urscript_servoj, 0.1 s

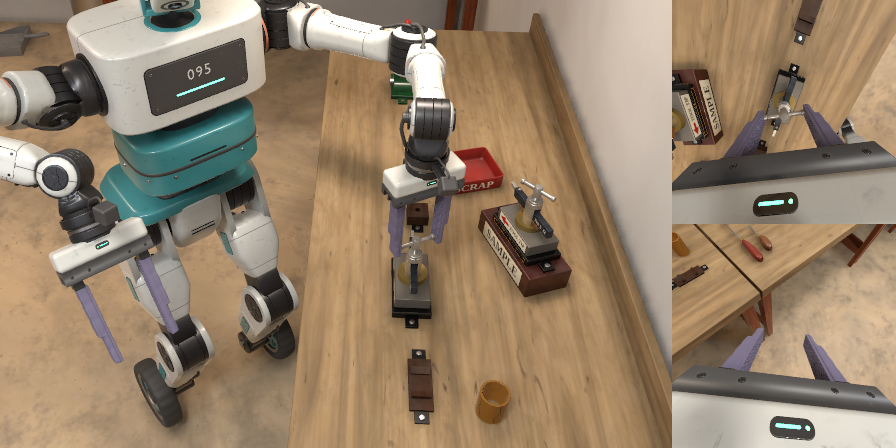R joints -30 118 35 121 -98 55 56, 519 -318 174, 59 0 -81, 0 -100 0, 75. L joints 95 23 -83 64 -90 100 28, 577 166 129, 0 0 -100, -23 -97 0, 71. Torso joints 343. Base. Camera 1167 -469 979, -57 44 -69, 61 80 1
servoj([-0.5226, 2.0533, 0.6024, 2.1125, -1.7168, 0.9679, 0.9743]) # right
rq_move(105) # right
servoj([1.6560, 0.4080, -1.4416, 1.1247, -1.5711, 1.7494, 0.4941]) # left
rq_move(113) # left
set_torso([0.343])
set_base([0.000, 0.000, 0.0000])

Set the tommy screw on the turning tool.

servoj([-0.5219, 2.0511, 0.6011, 2.1136, -1.7184, 0.9677, 0.9742]) # right
servoj([1.6606, 0.4026, -1.4403, 1.1190, -1.5692, 1.7537, 0.4943]) # left
rq_move(87) # left
set_base([0.000, 0.000, 0.0003])
